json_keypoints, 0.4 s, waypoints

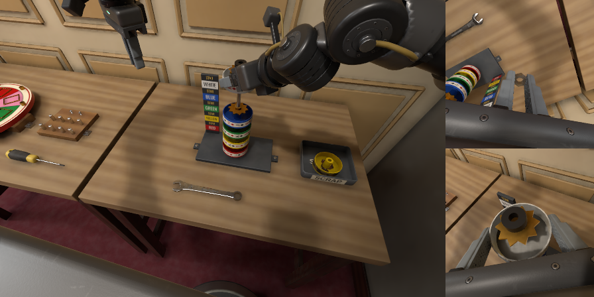R 570 95 294, 60 56 -57, 70 -72 3, 83. L 538 344 317, 0 0 -100, 59 80 0, 16. Base. Head 15 50. Camera 125 20 567, 62 17 -77, 26 -97 0
{"right": {"points": [498.2, 28.1, 362.7, 534.1, 132.3, 292.5, 606.0, 58.2, 295.4]}, "left": {"points": [538.3, 343.7, 436.9, 548.8, 358.7, 317.0, 527.4, 329.7, 316.9]}, "base": [0.0, 0.0, 0.000], "head": [0.261, 0.876]}

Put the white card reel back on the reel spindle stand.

{"right": {"points": [496.5, 28.9, 354.0, 533.7, 131.9, 283.8, 603.5, 60.0, 287.0]}, "left": {"points": [538.2, 343.6, 437.0, 544.0, 352.2, 317.1, 532.1, 336.1, 317.0]}}
